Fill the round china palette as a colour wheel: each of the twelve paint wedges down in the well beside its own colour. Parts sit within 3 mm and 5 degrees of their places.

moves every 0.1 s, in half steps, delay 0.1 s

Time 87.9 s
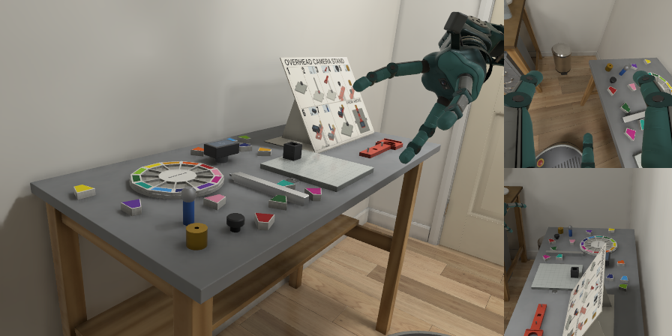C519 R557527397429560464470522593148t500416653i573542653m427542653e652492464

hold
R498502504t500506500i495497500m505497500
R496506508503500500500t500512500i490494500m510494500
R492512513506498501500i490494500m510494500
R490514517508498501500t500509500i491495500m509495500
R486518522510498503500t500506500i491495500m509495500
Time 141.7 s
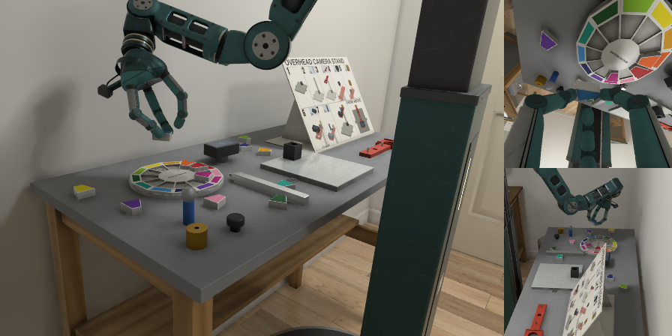C519 R459544443546586481559486580033t500472652i524514652m483510650e507503459

hold
hold
hold
R498524501
R499548498
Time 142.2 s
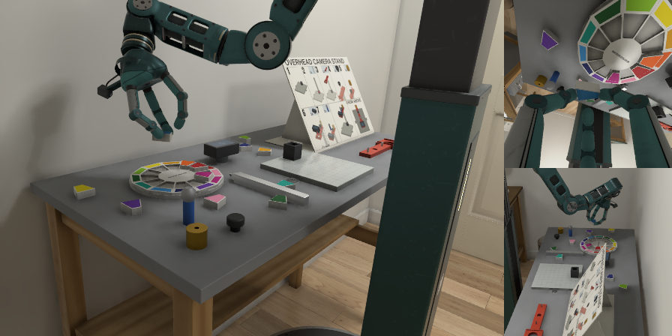C519 R459544442546587481558486580033t500472652i524514652m483510650e507503459

R502570499
R503576500
R502570503
R502552503
R501528502
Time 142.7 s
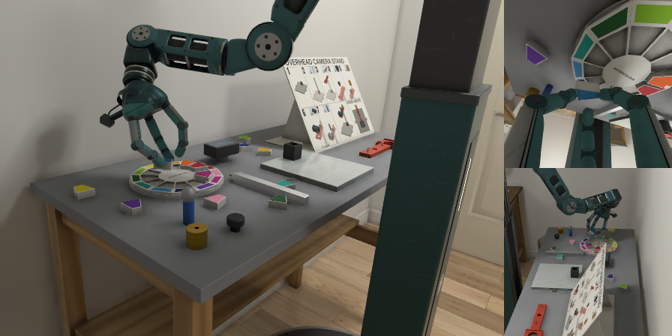C519 R460560442547586481558486580033t500472652i524514652m483510650e508504459

hold
hold
hold
hold
R502512499500498503500
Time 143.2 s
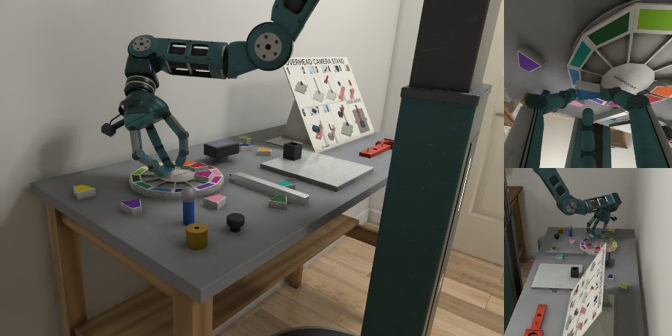C519 R460564443546587481558486580033t500472652i524514652m483510650e508504459

R502522499501498504500
R502524499
R501516502
R501510504
R500506507503502500500
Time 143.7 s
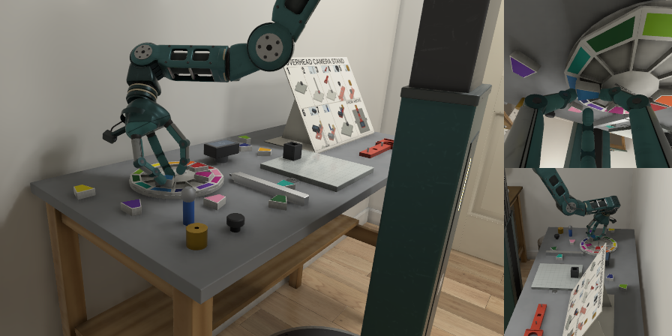C519 R460568443545587482558487581033t500472652i524514652m483510650e509504458

R498506501514502500500
R499506496524500495500
R500504493519500496500
hold
R500502500501500502500
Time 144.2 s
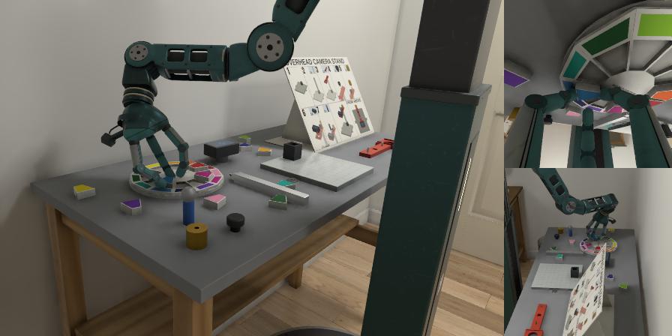C519 R460570443547588492558476578033t500473652i524514652m483510650e508504456

hold
hold
R500500500t500505499i494496498
Rt500502500i498499500
R500498500t500499500i501500500
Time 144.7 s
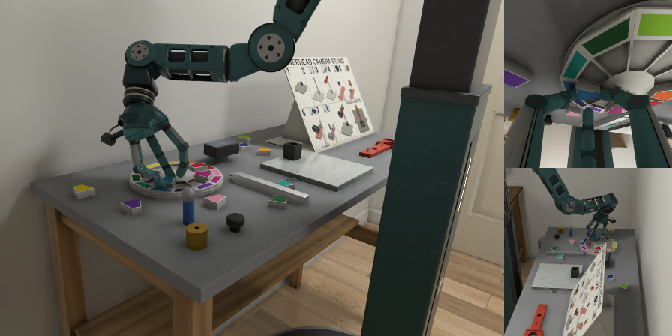C519 R460570443546589492558477578033t500473653i524514652m483510650e509504456

R500496500t500498500m499501500
R500486500t500498499i501501499m498501500
R500478500500498500500t500498499i502501499m497502500
R492478496503494505500t500495500i505503500m492504501
R480484492506490513500m491505502
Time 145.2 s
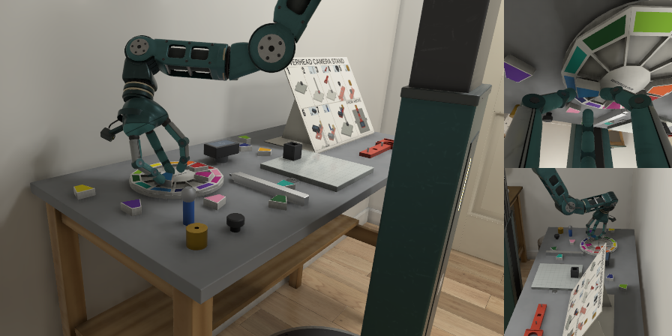C519 R460567443546589493557477579039t500470652i527515652m481511650e509504456

R461488486511484522500i502501500m492505502
R446492482512480528500t500499500m494503501
R436496479512476531500m496502501
R436498479512476531500
R439498479514478530500
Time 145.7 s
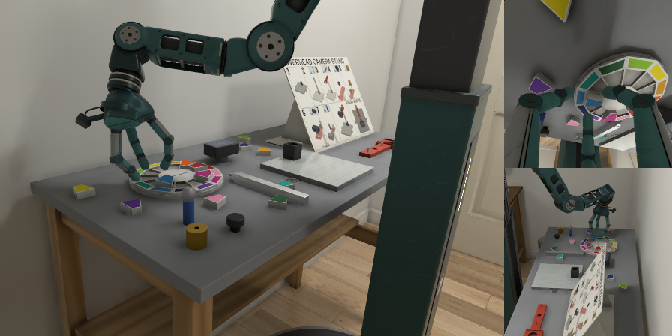C519 R447565439525596508548481585051t500466652i530517652m471517652e507504453

R439498479512478531500
R440498481512478531500
R440496481512478531500
R439496479512476531500
R439498479512476531500
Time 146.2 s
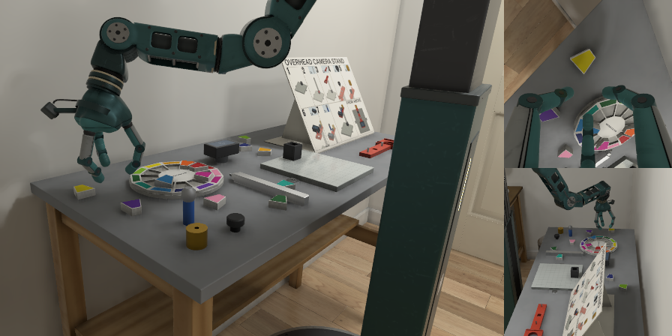C519 R431564434496598521536482592052t500466652i530517652m471517652e505502448

R445500480512480528500
R452502485510484525500
R468504489507486520500
R484508494505490514500
R496506498503494508500
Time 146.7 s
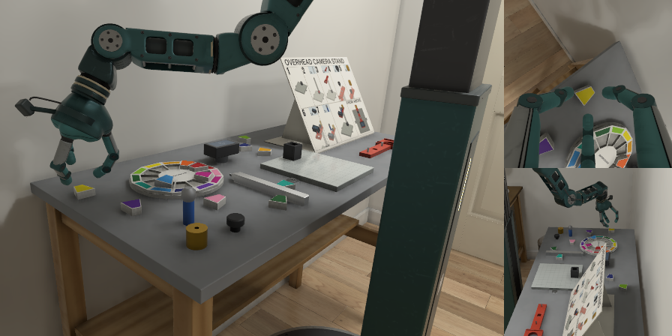C519 R418564430472592527525480595052t500466652i530517652m471517652e503500445

hold
hold
hold
R497520517t500503500i498499500m502499500
R494536529t500502500
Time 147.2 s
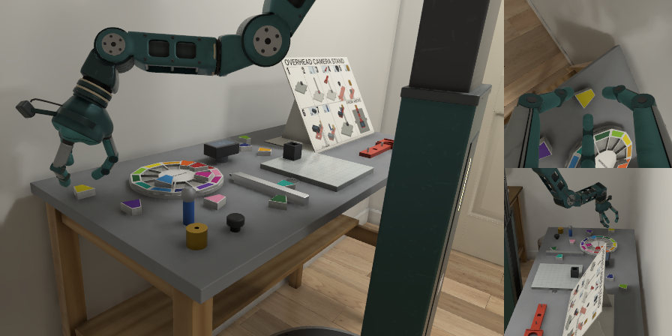C519 R417565430469591527524480595052t500466652i530517652m471517652e504501445

R491536526499502498500t500505498i493496498m507496498
R490526514t500501500i500500501m501500500
R493518507500500500500t500503499i497498499m504498499
R498512504t500500501i501500501m499501501
Rt500501500i497498499m502499500
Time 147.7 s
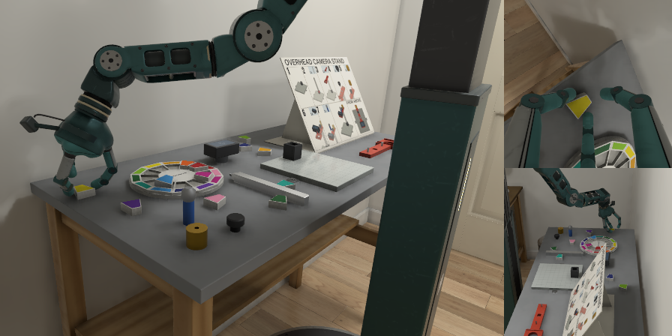C519 R415572435470591527524480595043t500470652i526515652m475515652e500499446

Rt500504499i494496498m506497498
Rt500500501i501500501m499500501
Rt500499501m498501501
Rt500500501i501500501m499500501
Rt500507500i494496500m506496500
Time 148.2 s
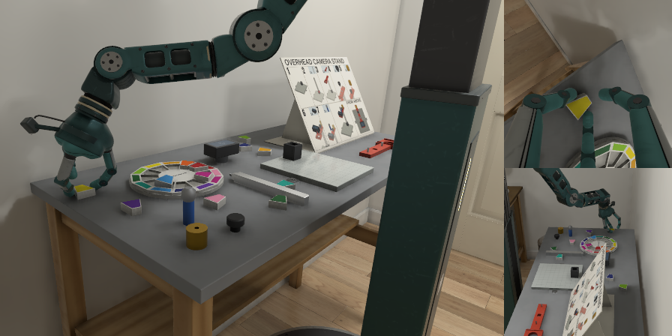C519 R416573435470591527524480595041t500471653i525514652m475514652e500499446

Rt500509500m507496500
Rt500504499i495497499m504497499
R500500500t500503498i495497498m505497497
Rt500503498
Rt500507498i495497498m507496497
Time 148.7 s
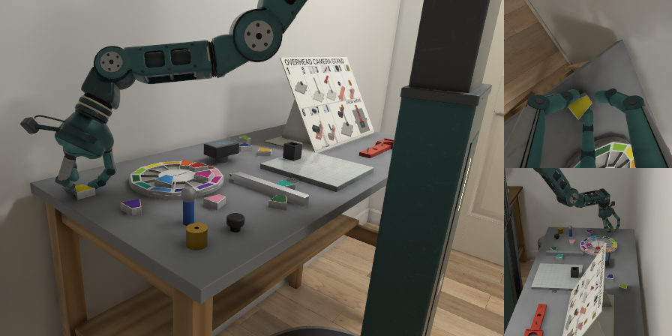C519 R416573435470591527524480595029t500476652i518510651m480512652e500499446

R500490500m507496498
R500484500
R500484500503492500500
R501490502506482498500
R502492506509474499500i499499500
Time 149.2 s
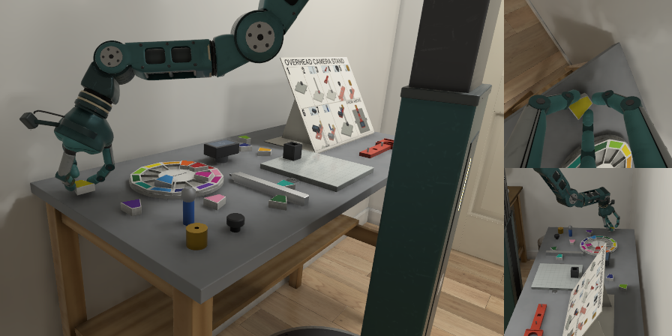C519 R416570435469591527520478596025t500477652i514508650m480512652e501500446

R503492510510468500500
R504492512512464499500
R506492513512464499500
R506492515512464499500
R507494517510464500500
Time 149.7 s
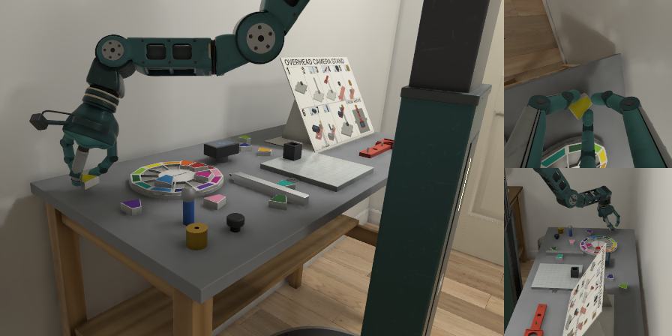C519 R416568438461589525492469595024t500477652i513507650m480512652e501500448

R506494515510464500500
R506494515510464500500
R506494515511464502500
R505494514511464502500
R506496513511464502500
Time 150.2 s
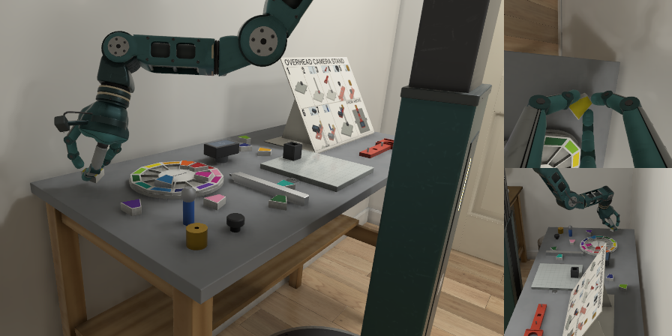C519 R418567442453586519463461584024t500477652i513507650m480512652e503501450

R506496513511464502500
R506498513511464502500
R506496513511464502500
R506496513510462500500
R508496511510462500500
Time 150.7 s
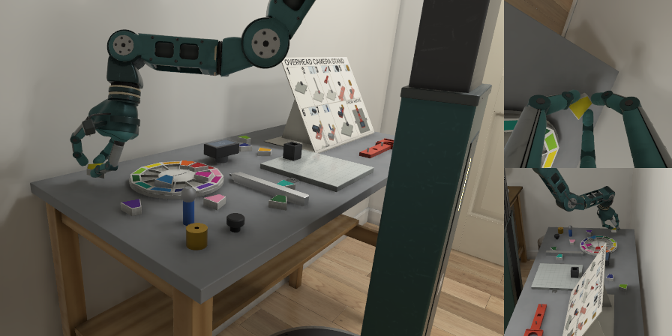C519 R419566445446584511439452563024t500477652i513507650m480512652e505502452

R505496511510464500500
R507498510510464500500
R505496511510464500500
R507496510509464499500
R507496510509462499500
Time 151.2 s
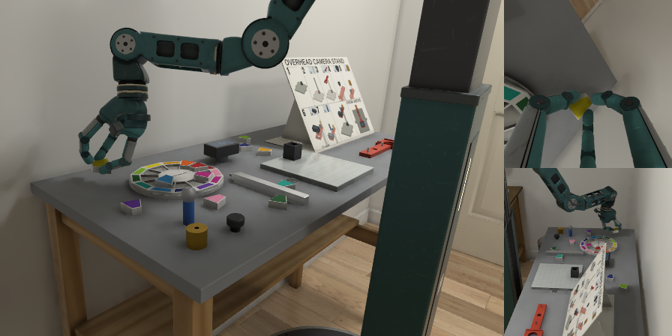C519 R421565447444583500422448535024t500477652i513507650m480512652e505502453

R507498510509462499500
R507498510509462499500
R509498509508464497500
R510498510509464496500
R510498510509464496500
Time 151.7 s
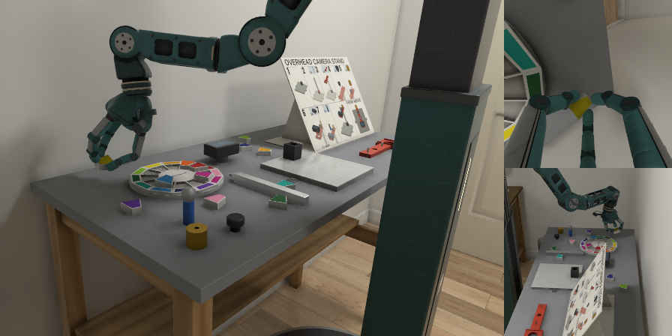C519 R423564449448584487415448504024t500477652i513507650m480512652e504502455

R510496510508462494500
R511496509508462494500
R511498509507462493500
R511498509507464493500
R513496511507464493500
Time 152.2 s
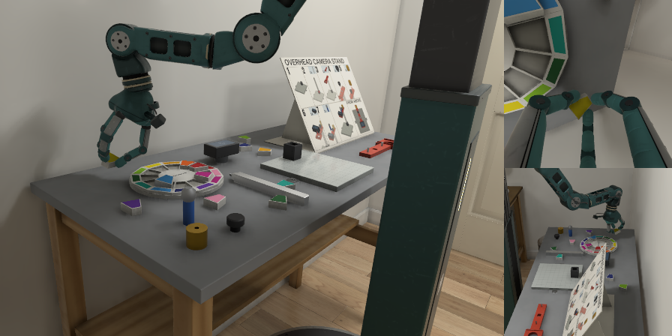C519 R426564451459588477416453471024t500477652i513507650m480512652e501500456

R513498511507464493500
R515498511506464491500
R515498511505464489500
R516498513506464488500
R518496512506464488500
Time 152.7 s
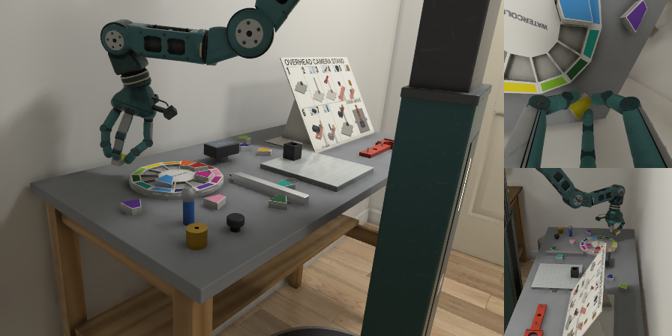C519 R430563454474592471427462443024t500477652i513507650m480512652e498498457

R521496512506464488500
R522498514506464488500
R523498515505466487500
R527498518507466485500
R531498520507466485500
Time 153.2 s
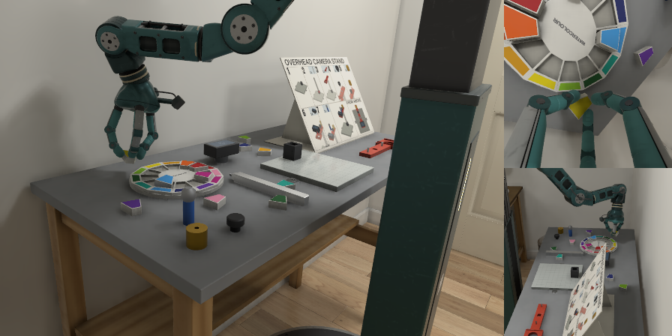C519 R436563458494595470445472421024t500477652i513507650m480512652e496496457

R535500522507466485500
R539502524505466487500
R542504524505468487500
R538506522505470487500
R531508520505474489500
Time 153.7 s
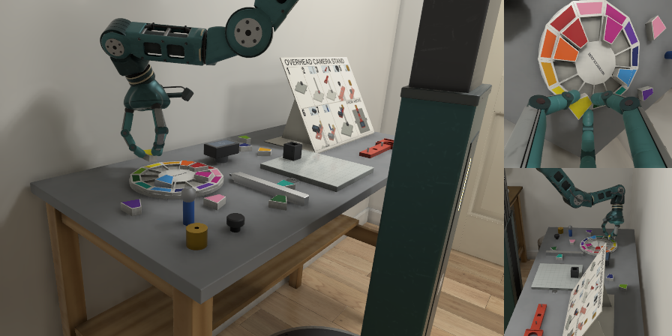C519 R447563464515596477469482407024t500477652i513507650m480512652e498498457

R519508513503480493500
R510510507502486496500
R504506502
hold
hold
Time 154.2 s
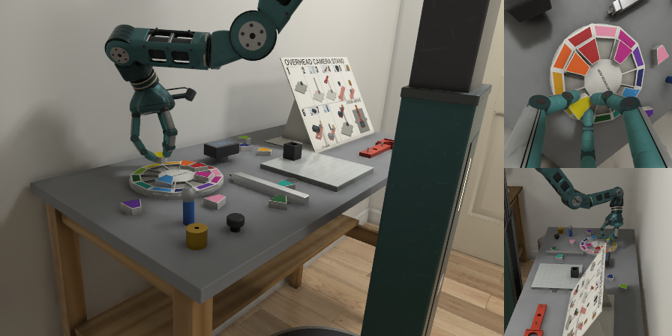C519 R450565467522596481481485403024t500477652i513507650m480512652e500499456

hold
R500512500503498500500
R500522500506498501500
R502522499
R502516499503500500500
R503510498
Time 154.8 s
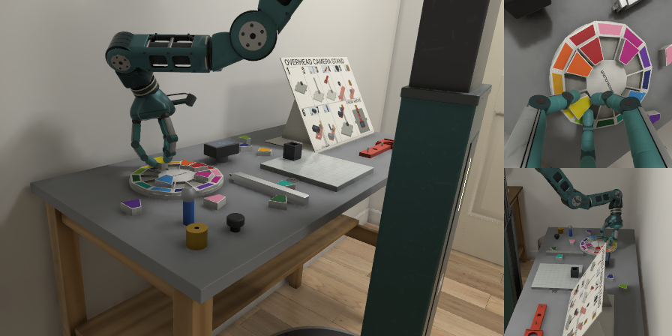C519 R451569466522596484482488402024t500477652i513507650m480512652e500499456

R504506495499500498500
R500506497490500490500
R497506502486500483500
R496504505488500486500
hold
